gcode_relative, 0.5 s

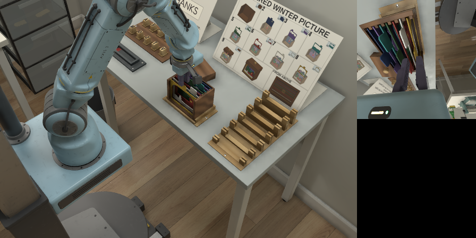R 444 -62 142, 0 0 -100, -100 0 0, 15. Camera -168 -731 1040, 42 48 -77, 74 -67 -1

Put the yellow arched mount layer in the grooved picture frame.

G91 G1 X79.2 Y58.2 Z4.7 A0.0 B0.0 C0.0 S38.0
